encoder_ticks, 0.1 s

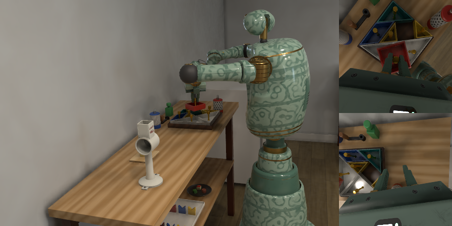R joints 91 62 -87 124 -139 89 28, 481 -249 160, 42 8 -91, 18 -98 0, 40. L joints 100 31 -98 115 -119 71 3, 438 17 153, 17 -37 -91, -90 -43 0, 17. Torso joints 344. Base. Camera -183 1963 709, 36 -89 -29, -93 -35 -7
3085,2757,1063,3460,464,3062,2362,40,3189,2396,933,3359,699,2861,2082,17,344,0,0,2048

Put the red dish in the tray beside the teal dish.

3089,2815,1075,3455,500,3054,2315,40,3171,2280,941,3256,708,2853,2056,0,344,0,0,2048
